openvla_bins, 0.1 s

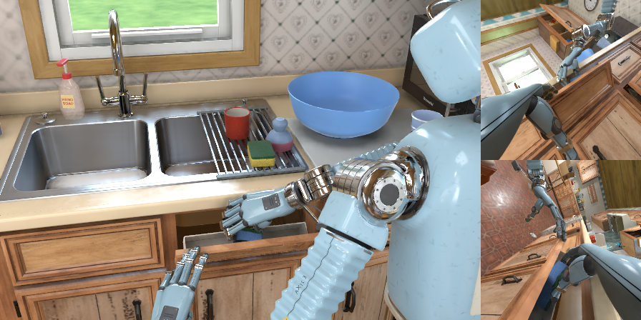R 17 181 1267, -9 52 85, -98 12 -18, 48, tips 15 56 127, 25 122 127, 6 120 128, -11 115 122, -28 118 106. L -109 324 1172, 14 34 93, -18 93 -31, 108, tips 16 -23 126, 27 -188 108, 2 -201 111, -11 -191 108, -27 -137 106. Camera 1596, 0 -87 -49

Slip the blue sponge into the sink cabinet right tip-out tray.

128 129 129 131 128 130 110 128 128 128 128 128 128 128 128 128 128 128 128 128 128 128 128 128 128 128 128 128 255 128 128 128 128 128 128 128 128 128 128 128 128 128 128 128
